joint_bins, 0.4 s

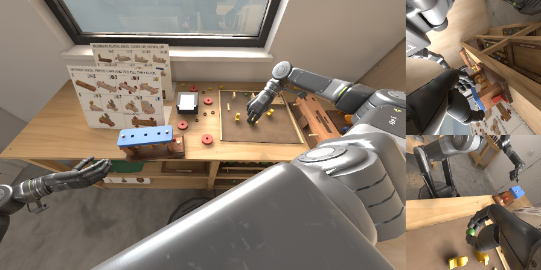R joints 29 81 -38 89 119 -86 -104, 317 -446 101, 0 0 -100, -23 97 0, 12, tips 16 33 124, 24 61 125, 6 60 125, -10 43 56, -22 42 51. L joints 9 55 -17 99 126 -66 -167, 414 221 114, 70 -65 -31, 70 71 10, 59, tips 15 -10 124, 22 -84 125, 4 -84 125, -12 -85 122, -27 -86 109. Torso joints 323. Base. Head -27 55. Camera 63 -34 602, 49 -26 -83, -46 -89 1

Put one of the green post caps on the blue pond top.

161 97 125 160 106 120 186 2 127 124 129 128 130 128 128 130 129 128 128 128 128 128 128 128 128 128 128 128 128 128 158 128 128 128 128 128 128 128 128 128 128 128 128 128 128 128 129 128 128 128 128 128
